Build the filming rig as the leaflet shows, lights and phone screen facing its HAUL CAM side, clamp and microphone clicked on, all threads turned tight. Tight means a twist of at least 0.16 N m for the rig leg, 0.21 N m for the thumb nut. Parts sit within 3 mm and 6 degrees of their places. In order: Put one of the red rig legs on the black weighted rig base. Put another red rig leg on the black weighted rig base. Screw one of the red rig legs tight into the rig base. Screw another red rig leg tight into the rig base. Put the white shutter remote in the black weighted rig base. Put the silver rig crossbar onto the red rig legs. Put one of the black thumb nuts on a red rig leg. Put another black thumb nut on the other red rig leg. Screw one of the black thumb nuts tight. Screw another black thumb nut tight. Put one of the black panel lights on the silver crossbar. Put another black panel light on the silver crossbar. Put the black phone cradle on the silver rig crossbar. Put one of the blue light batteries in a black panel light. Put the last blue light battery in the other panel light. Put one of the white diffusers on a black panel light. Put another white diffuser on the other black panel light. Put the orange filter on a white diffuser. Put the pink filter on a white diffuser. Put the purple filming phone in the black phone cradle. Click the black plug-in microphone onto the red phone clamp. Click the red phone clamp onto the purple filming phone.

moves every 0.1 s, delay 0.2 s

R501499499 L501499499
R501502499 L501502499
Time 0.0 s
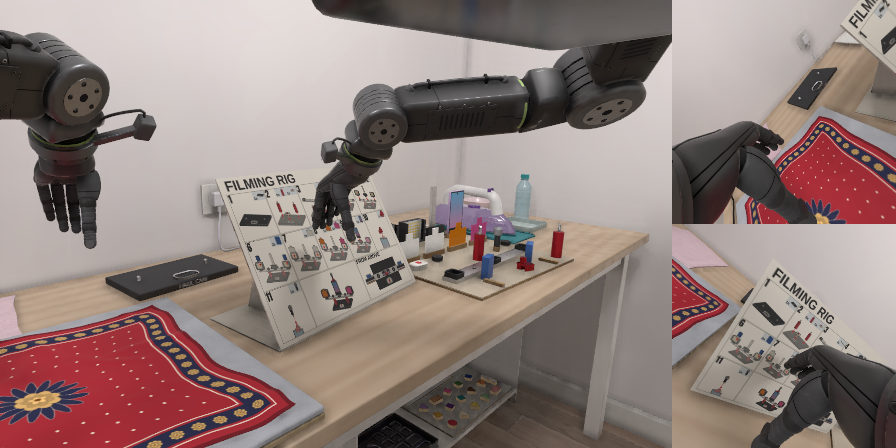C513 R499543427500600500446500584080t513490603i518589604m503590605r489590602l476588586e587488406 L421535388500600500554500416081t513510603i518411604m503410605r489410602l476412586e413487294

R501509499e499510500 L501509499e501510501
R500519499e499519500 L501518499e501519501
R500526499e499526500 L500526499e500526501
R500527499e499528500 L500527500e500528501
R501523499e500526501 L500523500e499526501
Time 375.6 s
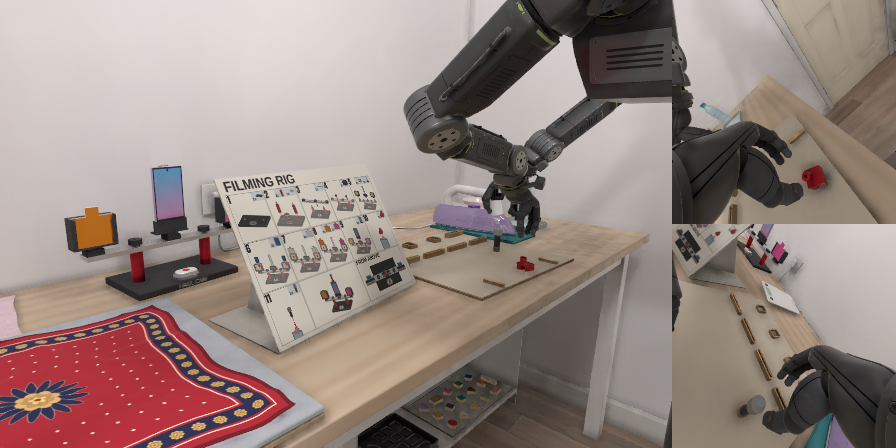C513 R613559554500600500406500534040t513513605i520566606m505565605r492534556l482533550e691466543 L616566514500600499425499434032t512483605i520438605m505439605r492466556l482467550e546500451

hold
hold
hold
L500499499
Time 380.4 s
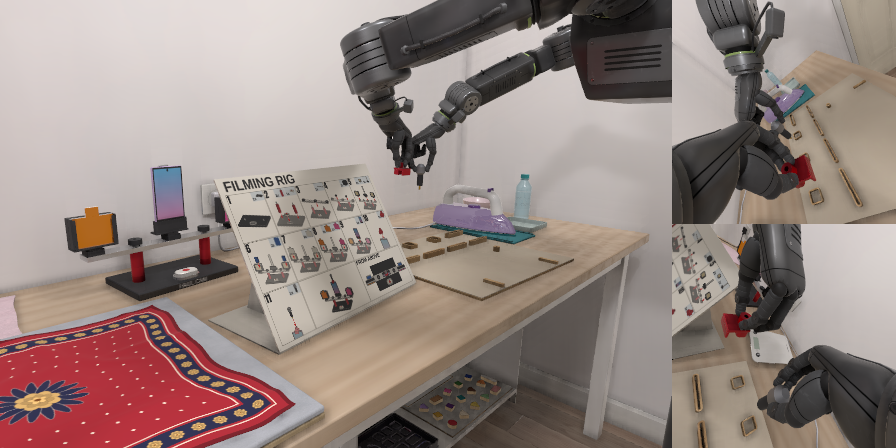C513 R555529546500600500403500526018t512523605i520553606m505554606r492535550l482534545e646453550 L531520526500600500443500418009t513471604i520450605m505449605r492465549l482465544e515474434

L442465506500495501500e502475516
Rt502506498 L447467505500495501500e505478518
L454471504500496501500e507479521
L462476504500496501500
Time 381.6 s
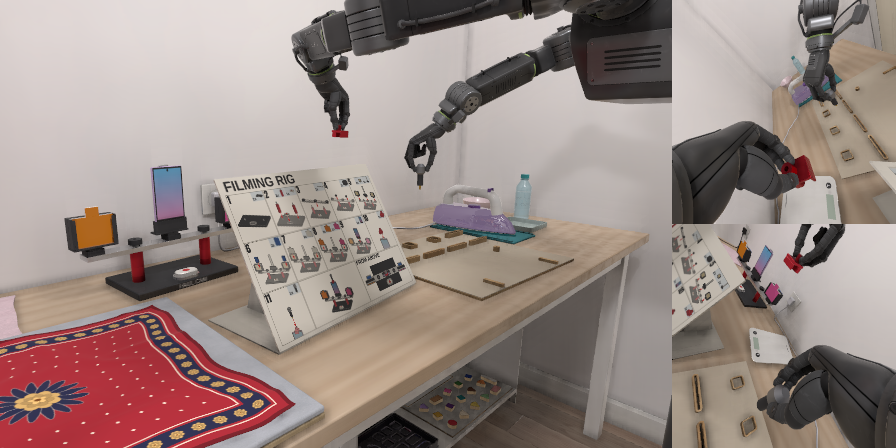C513 R555529546500600500403500526018t513523604i520553606m505554605r492535550l482534545e646453550 L500502530500600500450500413009t513471604i520450605m505449605r492465549l482465544e517461443

hold
L502500498
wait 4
B503504500
Lt499494499m500504499r500499499 B508512501
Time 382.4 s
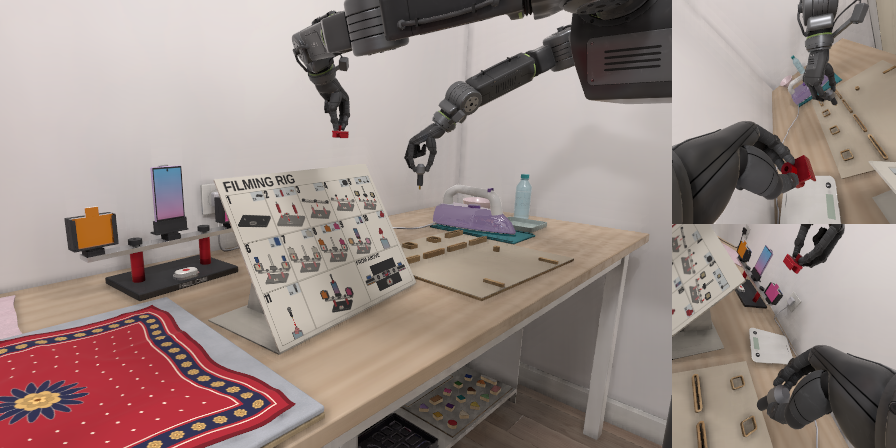C513 R555529546500600500403500526018t512523604i520553606m505554605r492535550l482534545e646453550 L501502530500600500450500413009t513471604i520450605m505449605r492465549l482465544e516461442

B514522502
B519531504
B525539504
L497500497 B529545505
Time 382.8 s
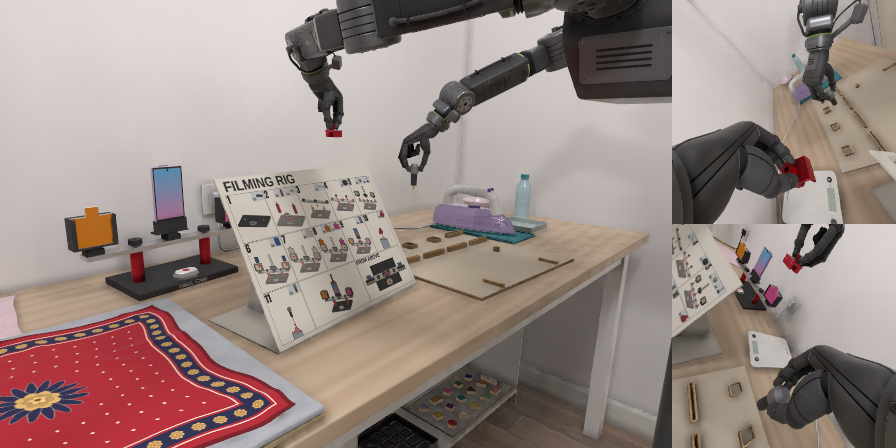C513 R546529544499600500403499526018t512523604i520553606m505554605r492535550l482534545e635453549 L492502527499600500451499413009t512471605i520450605m505449605r492464548l482465544e507461440

B533551505
B535555506
B537558506
Rt501506499m500496498 B538559506
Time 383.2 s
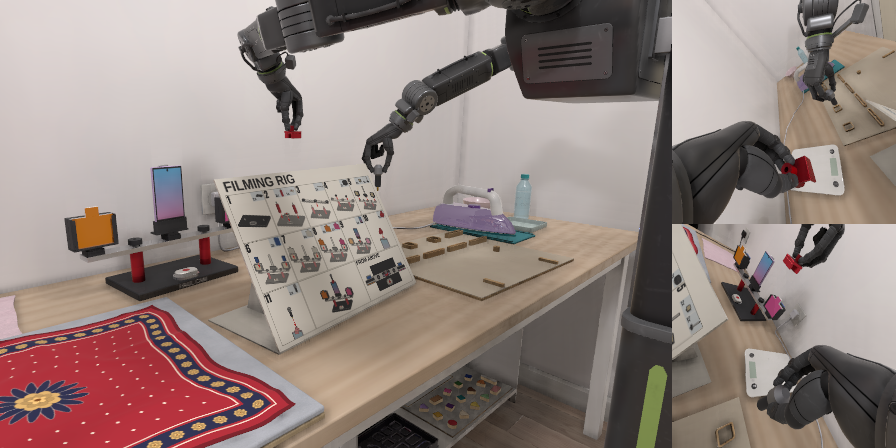C513 R519529538500600500403500524018t512523604i520553606m505554605r492535550l482534545e610453544 L465502521500600500452500412009t512471605i520450605m505449605r492464548l482465544e483461434

B538560506
B537558506
B535555506
Lt501494498i500502499 B533550506
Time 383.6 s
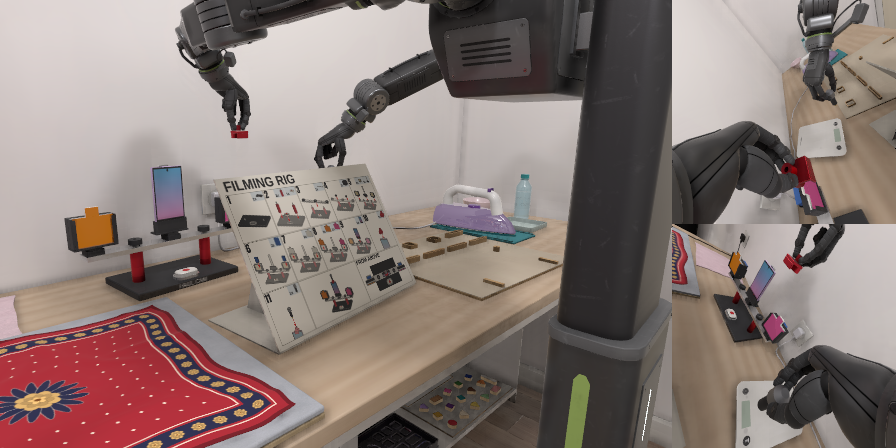C513 R488529531500600500403500522018t513522605i520552606m505554605r492535550l482534545e579453539 L434502512500600500454500411009t512471605i520450605m505449605r492464548l482465544e454461426

B529545505
B524538504
B519530503
B514521502
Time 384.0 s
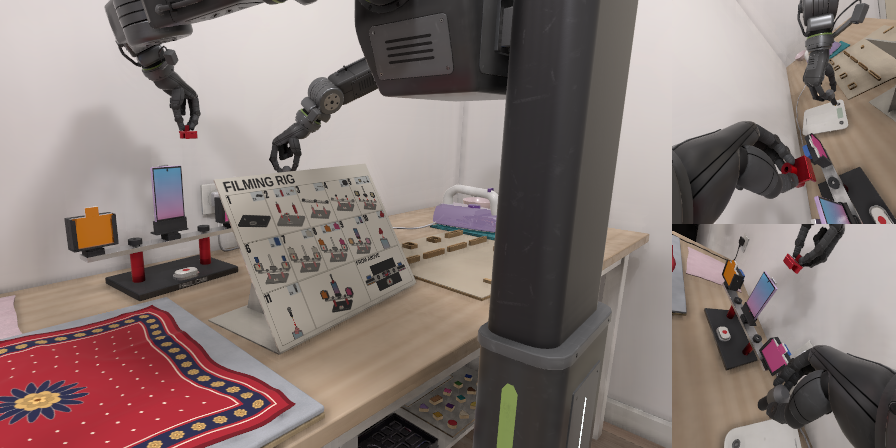C513 R464529525500600500402500521018t513522605i520552606m505554605r492535550l482534545e555453534 L410503505500600500455500411009t512471604i520450605m505449605r492464548l482465544e432461419

B508512501
hold
hold
hold
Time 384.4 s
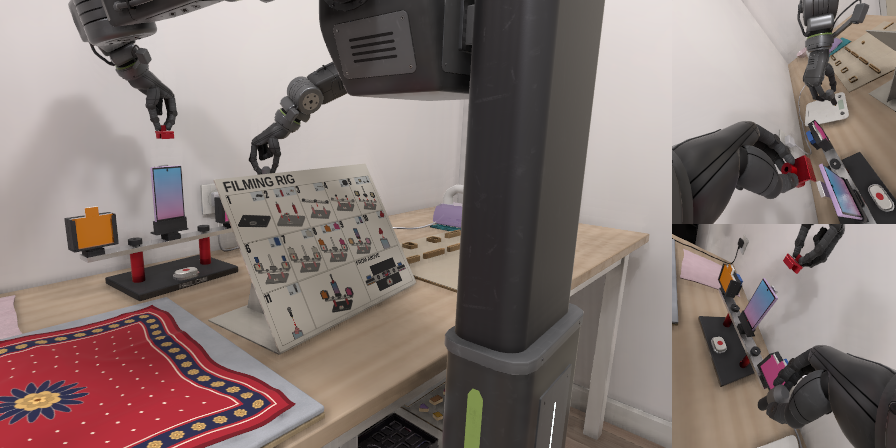C513 R457529523500600500402500521018t513522605i520552606m505554605r492535550l482534545e548453532 L403502503500600500455500410009t512471604i520450605m505449605r492464548l482465544e424461417

hold
hold
hold
hold
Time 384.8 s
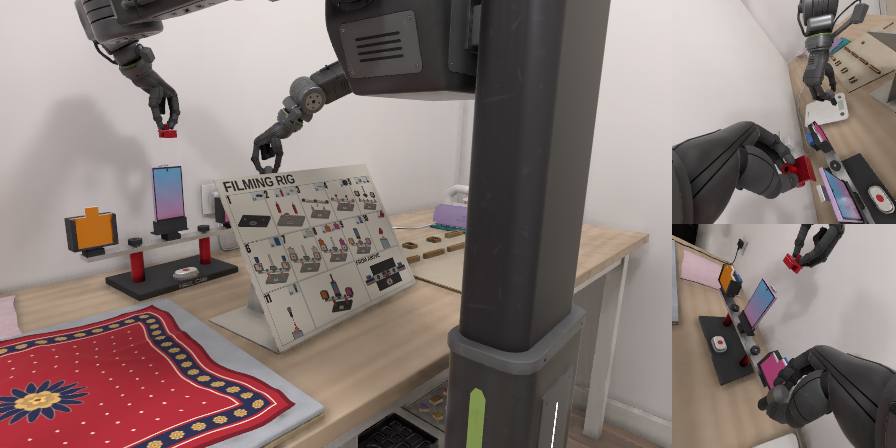C513 R458529523500600500402500521018t513522605i520552606m505554605r492535550l482534545e548453532 L404502503500600500455500411009t512471604i520450605m505449605r492464548l482465544e425461417

hold
hold
L502497496503500502500
L501497494507499503500
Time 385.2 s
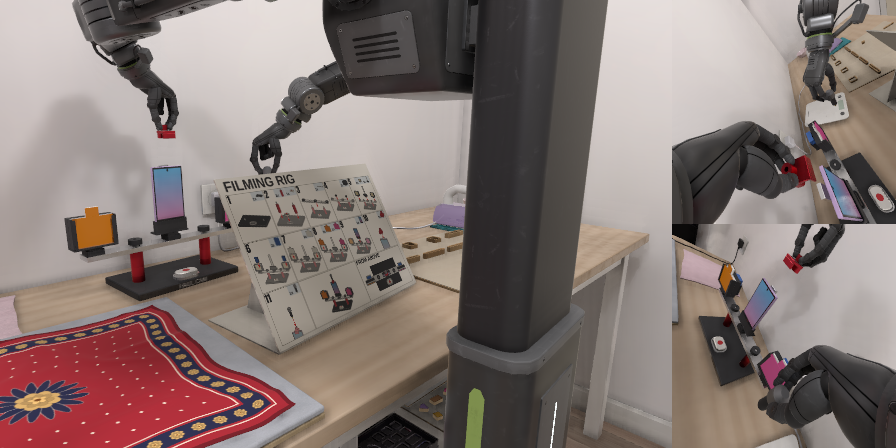C513 R457529523500600500402500521018t513522605i520552606m505554605r492535550l482534545e548453532 L404502503500600500455500410009t512471604i520450605m505449605r492464548l482465544e425461417

L501504490512499506500
L501513487515499507500
L502522485517499508500t502494498m500505498
L503525485518499508500
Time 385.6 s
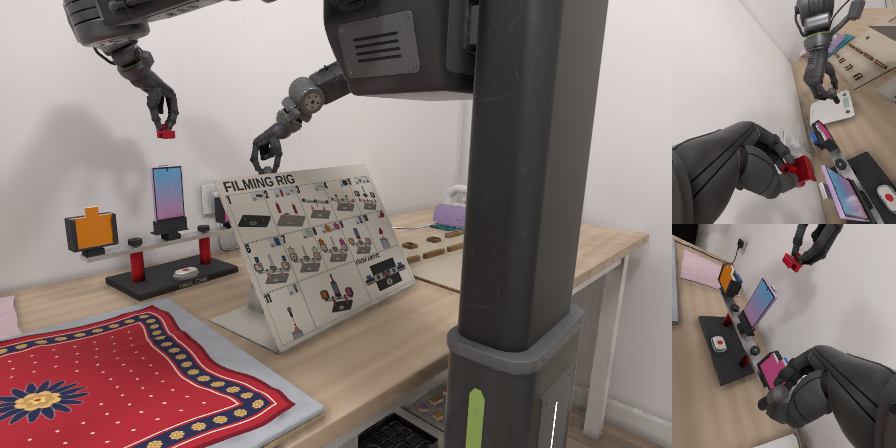C513 R457529523500600500402500521018t513522605i520552606m505554605r492535550l482534545e548453532 L404503502494599510456506410009t512471604i520450605m505449605r492464548l482465544e421464408

L503524487516499507500
L502519490513499505500
L502511494508499503500
L501505497
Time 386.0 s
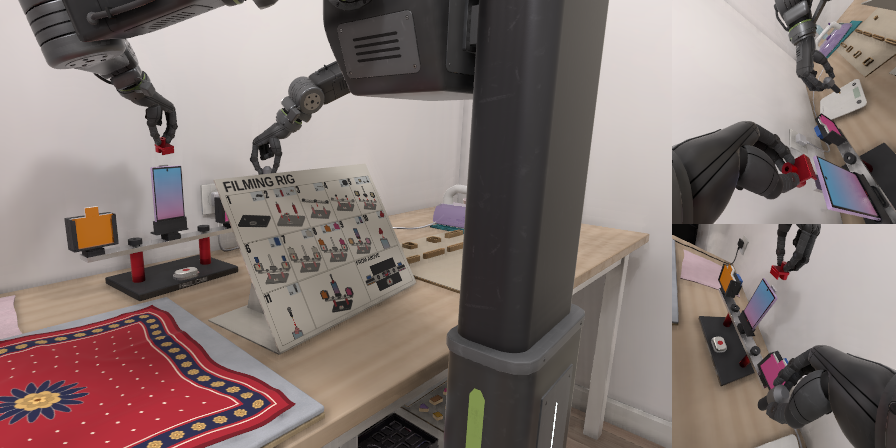C513 R457529523500600500402500521018t513522605i520552606m505554605r492535550l482534545e548453532 L404511498486595528456519412009t514471604i520450605m505450605r492464548l482465544e420473395

hold
hold
Lt499494498
Rm500498499
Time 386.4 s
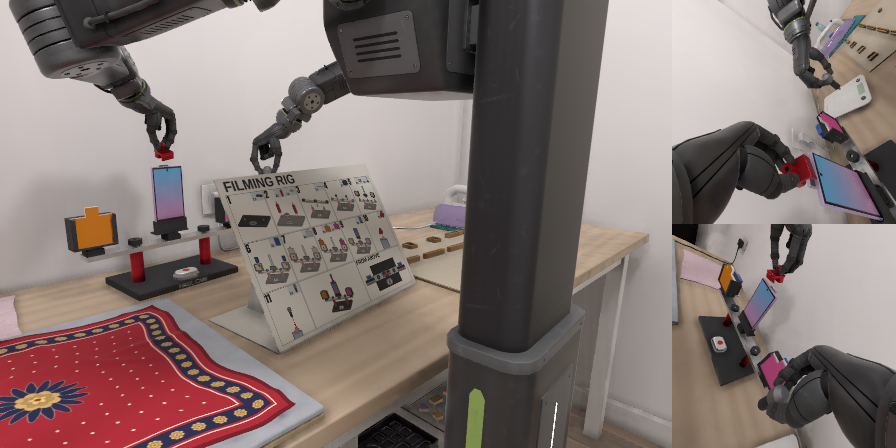C513 R457529523500600500402500521018t513522605i520552606m505554605r492535550l482534545e548453532 L404513498484594531456522413009t514471604i520450605m505450605r492464548l482465544e420474393

L502501499500501500500
L501506500499503501500
L501509500499505502500
L501511500499505502500
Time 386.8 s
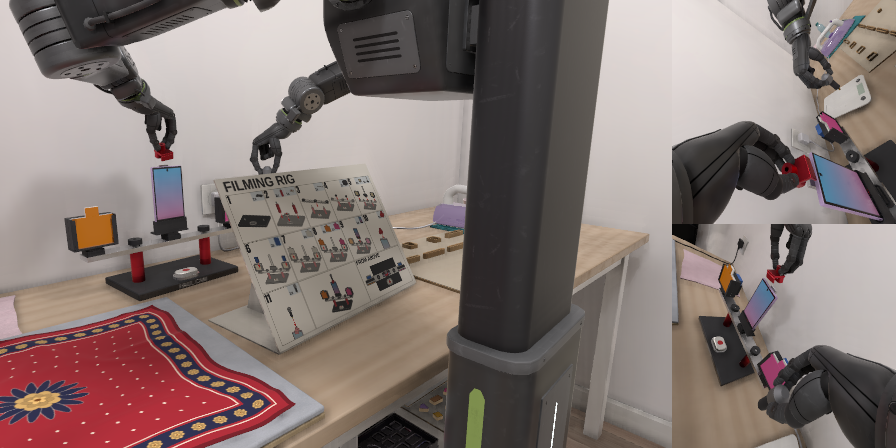C513 R457529523500600500402500521018t513522605i520553606m505554605r492535550l482534545e548453532 L404513498484594531455521413009t513472604i520450605m505450605r492464548l482465544e420475394

L501509500500504502500
L500507501
L500504503500501501500
L501502504
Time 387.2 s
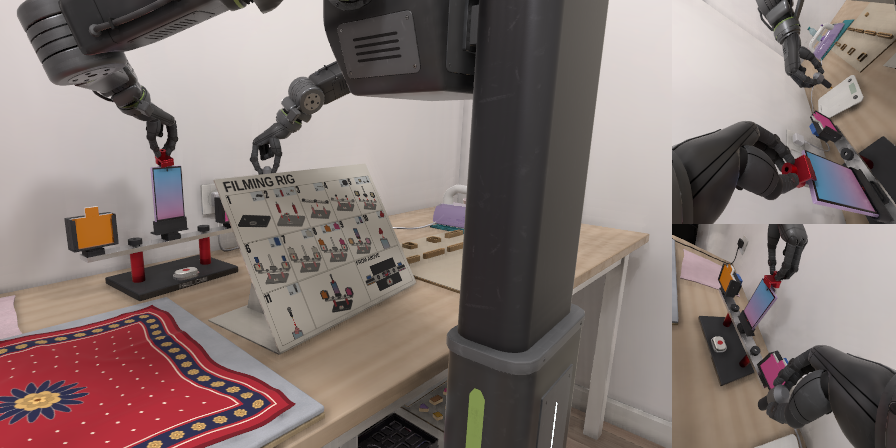C513 R457529523500600500402500521018t513522605i520553606m505554605r492535550l482534545e548453532 L404517498484594531451520415009t513472604i520450605m505450605r492464548l482465544e421476395

L501501504
L501501504
L500501504496500499500
L499500504490500495500
